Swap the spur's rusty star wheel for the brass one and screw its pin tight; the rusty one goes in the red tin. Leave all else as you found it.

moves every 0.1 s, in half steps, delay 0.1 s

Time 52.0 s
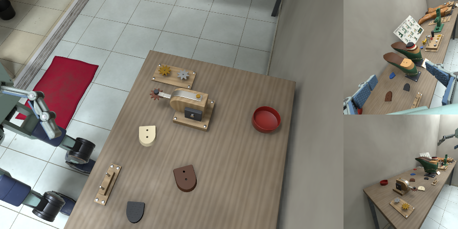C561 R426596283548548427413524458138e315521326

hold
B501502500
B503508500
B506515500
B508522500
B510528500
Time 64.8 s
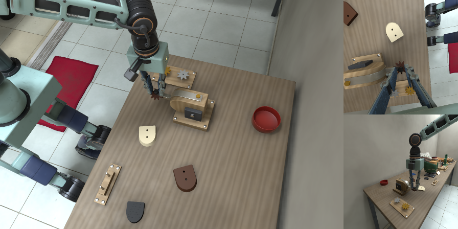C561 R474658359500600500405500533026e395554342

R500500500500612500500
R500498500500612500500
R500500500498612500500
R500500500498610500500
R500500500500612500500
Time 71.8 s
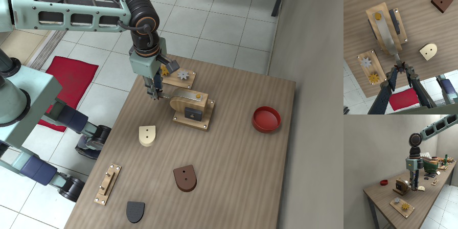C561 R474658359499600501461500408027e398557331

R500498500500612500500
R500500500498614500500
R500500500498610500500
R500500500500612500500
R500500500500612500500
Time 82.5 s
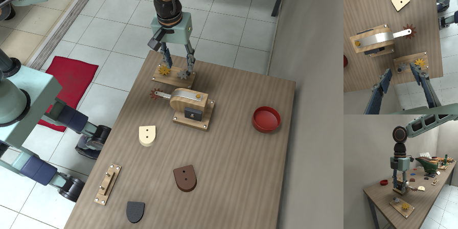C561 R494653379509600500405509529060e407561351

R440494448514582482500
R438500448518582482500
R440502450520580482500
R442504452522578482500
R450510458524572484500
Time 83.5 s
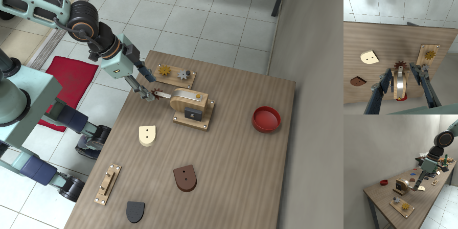C561 R470655359539592499501500600060e369543352

hold
R502502500
R506514500
R510526500
R512528500
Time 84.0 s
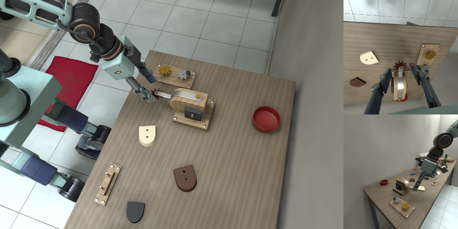C561 R471657359539592499502500600060e370543352

R510524500
R508518500
R506514500
hold
hold
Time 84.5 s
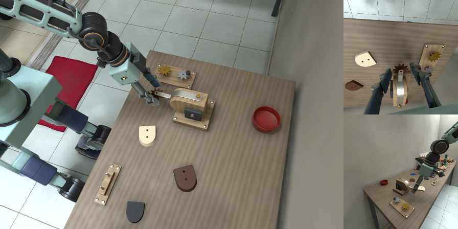C561 R473662359539592499501500600060e376545351

R500500500500500500460
R500500500500500500460
R500500500500500500460
R500500500500500500460
R500500500500500500490
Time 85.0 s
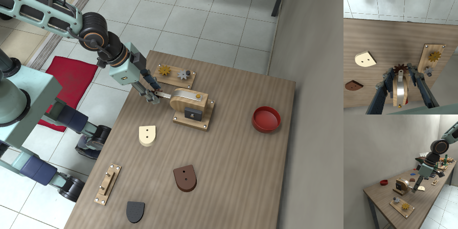C561 R473662359539592499501500600044e376545351

R500500500500500500490
R500500500500500500490
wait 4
R488500504
R474500508
R468500510
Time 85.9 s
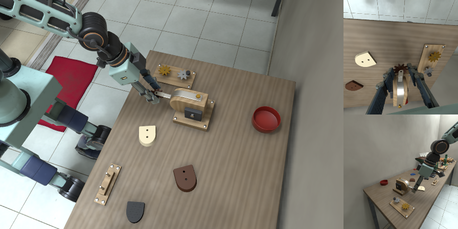C561 R472662359539592499501500600043e375545351

R470498510
R470490510
R474476510
R494444504
R520418496500502500500
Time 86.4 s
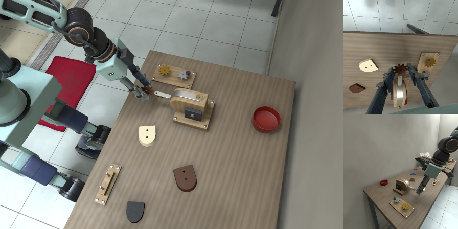C561 R464660362540592499501500600043e367543353

R554420488498508498500
R582438481498510494500
R600462477498510492500
R604478475498512492500
R608490477498512492500
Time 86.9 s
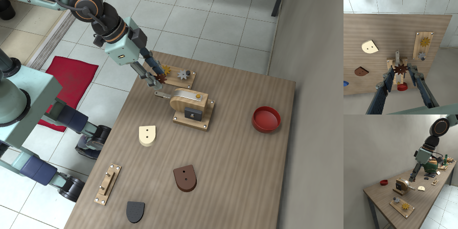C561 R480642359542591496508501600043e371543352

R608496477498510492500
R608500475498508490500
R608500475498510490500
R608500477500510490500
R606500477500508490500
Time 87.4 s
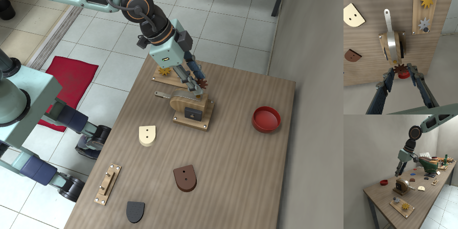C561 R510641352546588490518502598043e394552351

R608506477498508490500
R606514477498510490500
R604530479498508490500
R600542479500508492500
R594550479500506492500
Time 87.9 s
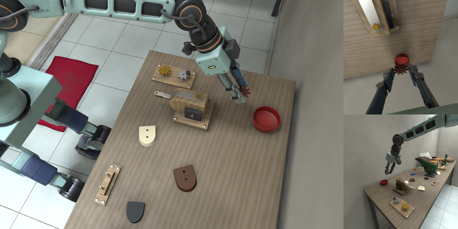C561 R538644346550585485527502596043e417570352

R586552481500506492500
R568542486
R546530492498502494500
R524514496
hold
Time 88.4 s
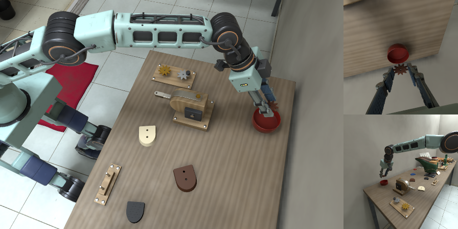C561 R558655341553583482531500595043e433596352

hold
hold
R500520498
R500542496
R500544496
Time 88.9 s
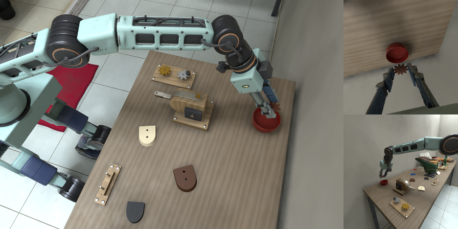C561 R560658341554582482532500595043e434598352

R500532498
R500526500
R500526500
R500516500
R500504500502500500515
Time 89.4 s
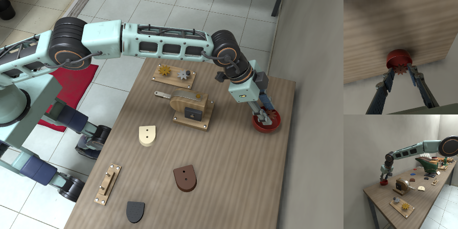C561 R560667340554582482532500595043e434599352

hold
hold
hold
hold
hold
R496472502
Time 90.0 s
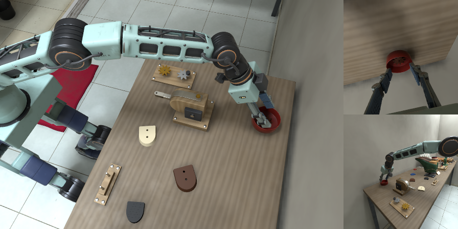C561 R560668340554582482532500595058e435599351

R488444508
R462430524500498502503
R438438536500496504503
R426440543500496504500
R422444545500496504500
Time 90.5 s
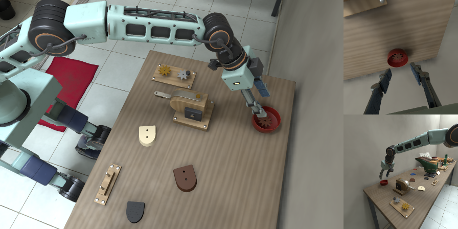C561 R552655345554583483530500595061e427585353

R420450547500494506500e438422504
R418458549500492508500
R416468549500488512500
R412480553502484514500
R412494553502482514500
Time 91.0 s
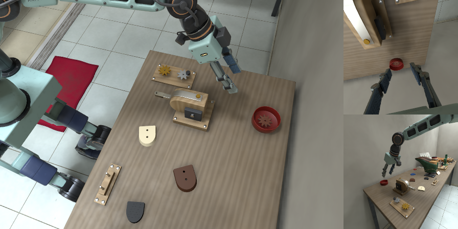C561 R530642358551585487523502597061e409563355

R412506553502482514500
R412520555504484514500
R416532551502488510500
R420542549502492508500
R420548549502494506500
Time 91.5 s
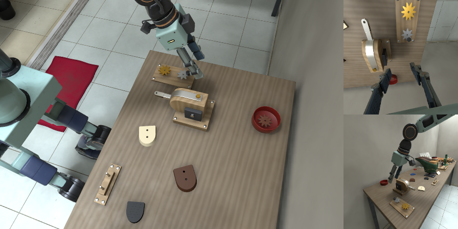C561 R505645372543590495508501600061e395553356

R422550547502494504500
R422552547
R424550545500496504500
R430546543500496504500
R446536532502496504500
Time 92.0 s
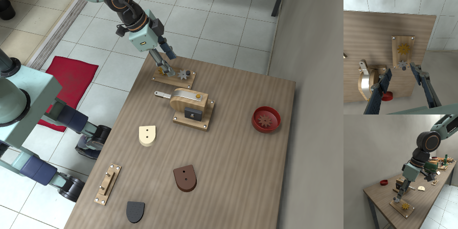C561 R486657384541591498503501600061e385548360

R462524522
R480512512
hold
hold
hold
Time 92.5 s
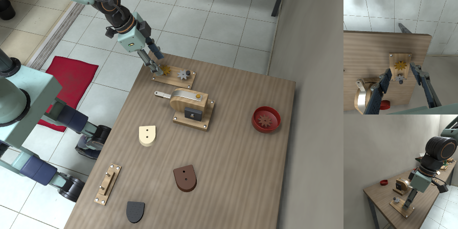C561 R475664390539592500501500600061e383548361

R506516500
R512530500
R514530500
R510522500
R508518500
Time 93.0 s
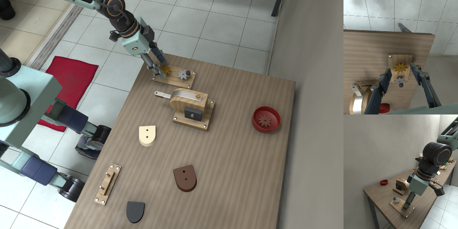C561 R476668390539592500501500600061e387549363

R508516500
hold
hold
R500500500500500500460
R500500500500500500460
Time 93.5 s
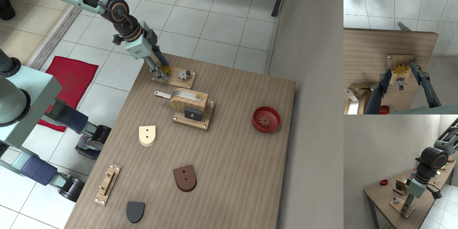C561 R478672390539592500501500600061e390551363

R500500500500500500460
R500500500500500500460
R500500500500500500460
R500500500500500500490
R500500500500500500490
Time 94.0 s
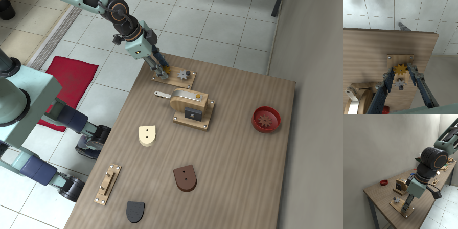C561 R478672390539592500501500600043e390551363

R500500500500500500490
hold
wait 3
R500486500
R498468498
R492454490
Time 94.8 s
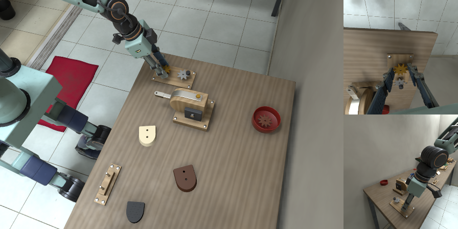C561 R478671390539592500501500600043e389550363

R486452476
R468468450
R451490424
R443502412
R445502414
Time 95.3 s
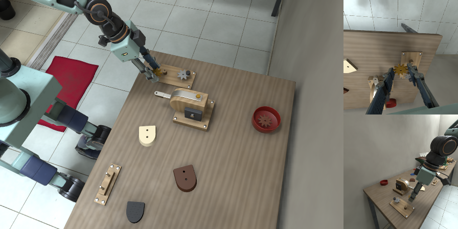C561 R470662377540592500501500600043e377545357

R461502430
R480502448
R504502466
R520502480
R518502492
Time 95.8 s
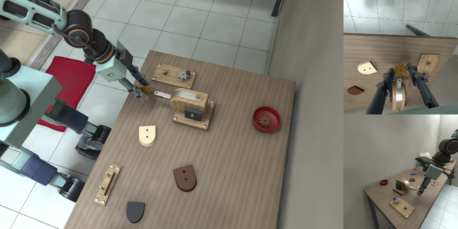C561 R463662363539592500501499600043e368543353

hold
R500498500
hold
hold
R504500500
R506500498
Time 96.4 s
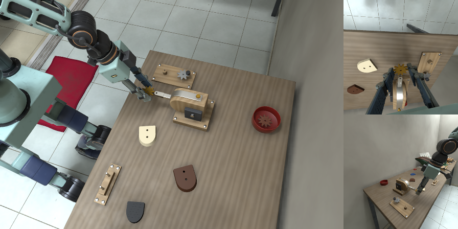C561 R466663362539592500501500600043e370543352

R508500496
R510500496
hold
hold
hold
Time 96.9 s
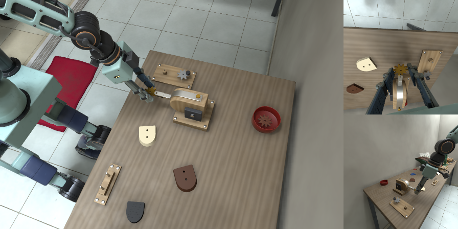C561 R468663361539592500501500600043e372544352

R510498498
R520498494
R522500492
R518500494
R514500496
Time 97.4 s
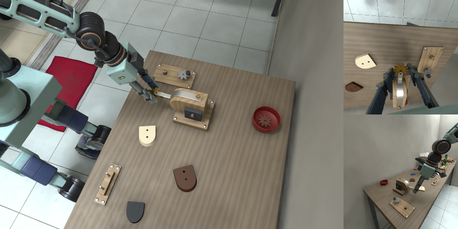C561 R471663360539592500501500600043e375544352

R512500496
hold
hold
hold
hold
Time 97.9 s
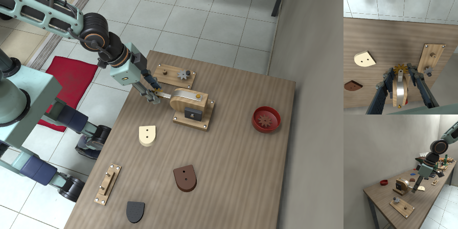C561 R473663359539592500501500600043e377545351

R500500500500500500513
hold
hold
hold
R498498500
R492482500
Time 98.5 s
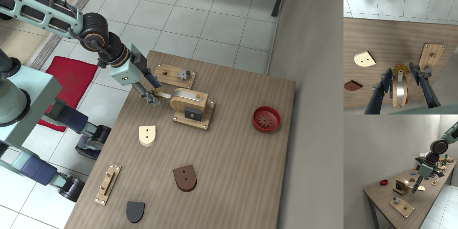C561 R473663359539592500501500600056e376545351

R490464504498496500500
R508454520490476506500
R532456536482456512484
R550474548476436518500
R556490556474424520500
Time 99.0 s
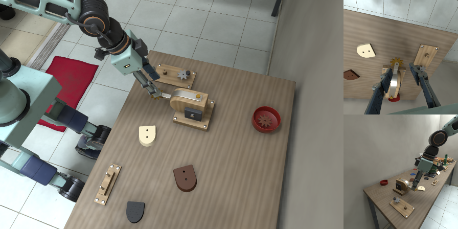C561 R474655362537593500489505599056e375544352

R560504556478420520500
R560506556480416520500
R562508558484414520500
R560510558488416520500
R554516550492418518500
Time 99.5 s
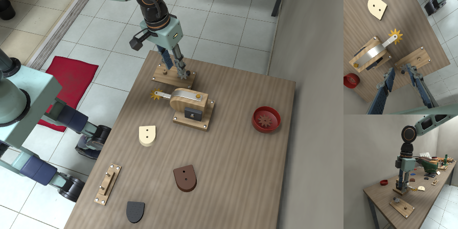C561 R491653379515599500418513555040e402557351

R544524542494422516500
R526534522496440512500
R510536508500460508500
R502520500502480502500
R500506498500494500500
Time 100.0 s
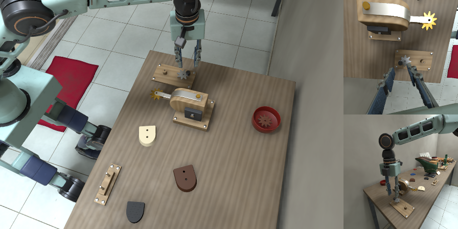C561 R501660387500600500400500499040e421575354

hold
R500500502
R500502500500500500494
R500514492
R500526486
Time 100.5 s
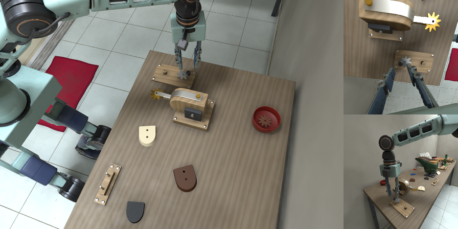C561 R501661387500600500400500493040e421576354

R498526488
R498520496
R500516498
R500516498
R500510500
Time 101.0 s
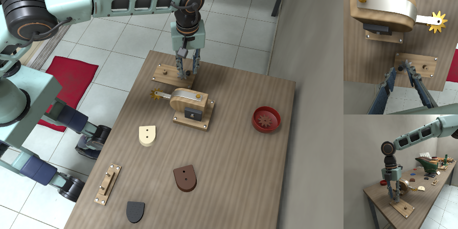C561 R501667385499600500400499493034e422577353

hold
hold
R502500500500500498466
hold
hold
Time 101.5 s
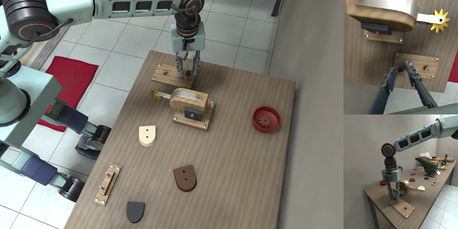C561 R501669385500600500400500493032e422577353

hold
hold
hold
hold
hold
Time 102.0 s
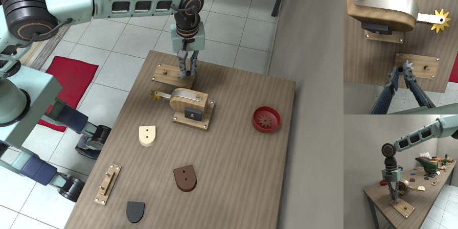C561 R501669385500600500400500493015e422577353

R500486500
R500468500
R500448500
R496438496500496502500
R482436482500470502500
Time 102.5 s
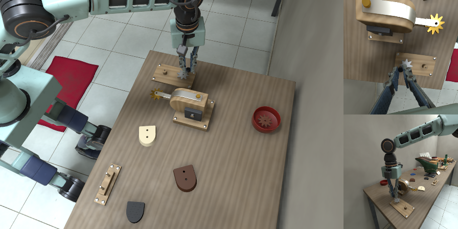C561 R501662385500600500400500493015e421575353

R466442466500442500500
R452462452500424500500
R448482448500416502500
R446494446500412502500
R446494446500412502500
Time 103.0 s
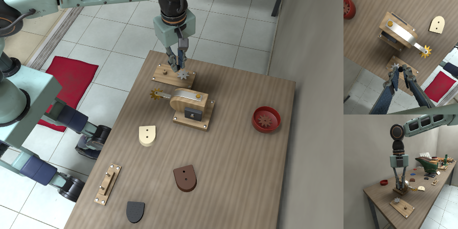C561 R491650375500600500419500442015e410565343

R446494446500412502500
R450496448500412500500
R456500456500414500500e462486456
R466504466500418502500
R482510482498436502500
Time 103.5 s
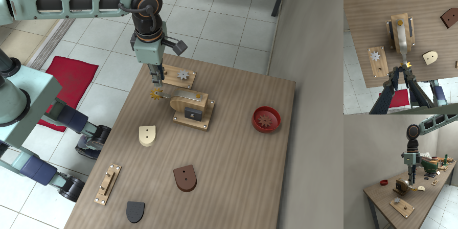C561 R477649362501600500489501401015e397557331

R496512496498458502500
R500508500500478502500
hold
R500500500
hold
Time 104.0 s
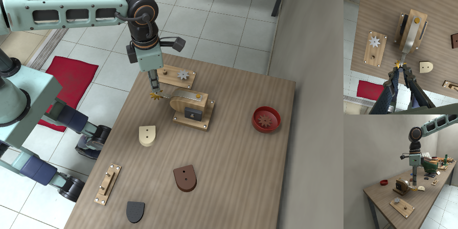C561 R474651359499600500524500403015e397558327

R500502500
R500512500
R500522500
R500520500
R500514500500500498500
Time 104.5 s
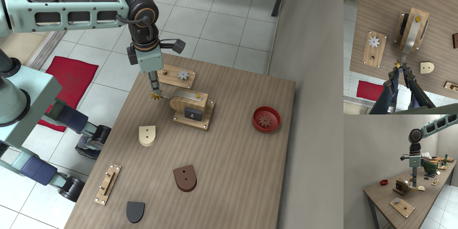C561 R474653359499600500524500403015e397559327

R500512500
R500510500
R500510500
R500510500
R500506500
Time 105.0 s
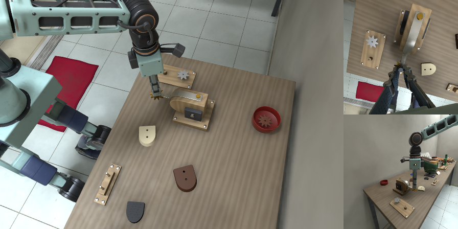C561 R474657359500600500524500403015e398559326

hold
hold
R500504500500548500500
R500502500500594500500
R502502500500610500500
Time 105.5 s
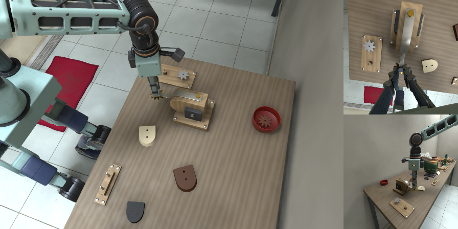C561 R474657359500600501500501400015e398559327

R502502500500614500500
R502502500500614500500
R500502500500612500500
R500502500500612500500
R502502500500612500500
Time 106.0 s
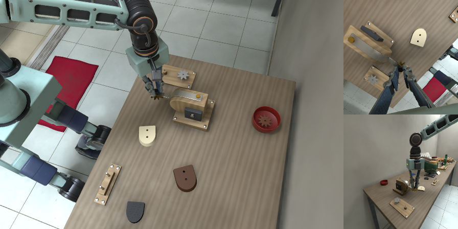C561 R474657359500600500412500452015e396555336

R502502500500612500500
R500502500500612500500
R500502500500612500500
R500502500500612500500
R500502500500612500500
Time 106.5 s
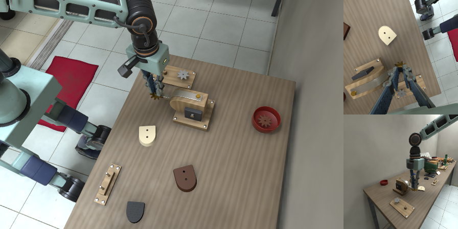C561 R474657359500600500416500554015e395554343

R500502500500612500500
R500502500500612500500
R500502500500612500500
R500502500500612500500
R500502500500612500500
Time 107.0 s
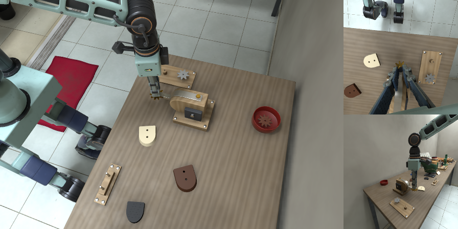C561 R474658359499600500496500600015e395553349

R500502500500612500500
R500502502500612500500
R500502502500612500500
R500502502500612500500
R500502502500612500500
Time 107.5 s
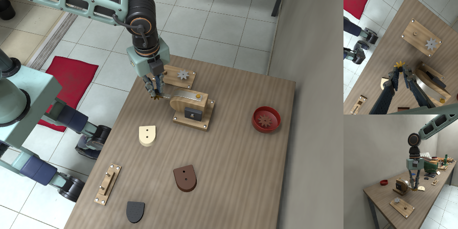C561 R474658359499600500591501542015e395553354

R500502502500610500500
R500502502500610500500
R500502502500614500500
R500502502500612500500
R500502502500612500500
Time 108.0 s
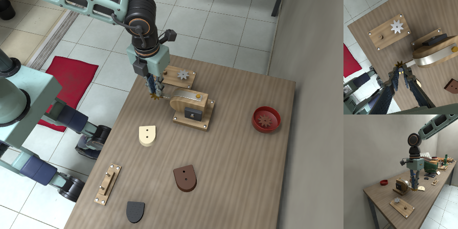C561 R474658359499600500580501441015e394553359

R500502502500612500500
R500502502500604500500
R502502502500566500500
hold
R502502502500502500500
